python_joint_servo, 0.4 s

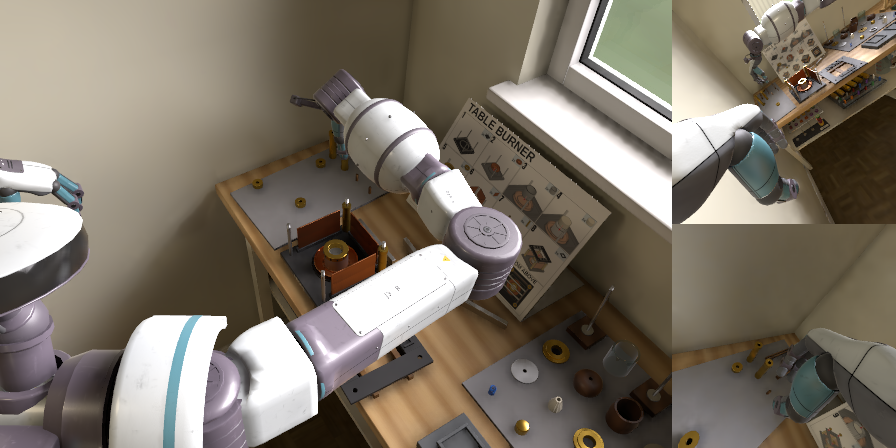R joints 107 58 -80 93 55 -73 60, 847 -397 152, -2 1 -100, 93 -36 -2, 34, tips 21 31 153, 34 85 155, 9 85 154. L joints 67 47 -15 137 85 -98 5, 501 170 257, 1 0 -100, -49 87 0, 58, tips 21 -19 153, 30 -97 154, 6 -97 155. Torso joints 453. Base. Camera -247 -382 1100, 66 1 -75, 1 -100 0
right.servo_j([1.875, 1.009, -1.404, 1.618, 0.965, -1.270, 1.046])
right.gripper.move(0.034)
right.move_thumb(0.021, 0.031, 0.153)
right.move_index(0.034, 0.085, 0.155)
right.move_middle(0.009, 0.085, 0.154)
left.servo_j([1.163, 0.827, -0.263, 2.386, 1.488, -1.711, 0.091])
left.gripper.move(0.058)
left.move_thumb(0.021, -0.019, 0.153)
left.move_index(0.030, -0.097, 0.154)
left.move_middle(0.006, -0.097, 0.155)
torso.move(0.453)
base.move(0.000, 0.000, 0.000)

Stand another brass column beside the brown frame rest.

right.servo_j([1.880, 0.891, -1.421, 1.409, 0.955, -1.196, 0.980])
left.servo_j([1.165, 0.826, -0.262, 2.389, 1.490, -1.711, 0.094])
left.move_thumb(0.022, -0.019, 0.153)
left.move_index(0.030, -0.096, 0.155)
left.move_middle(0.006, -0.097, 0.154)
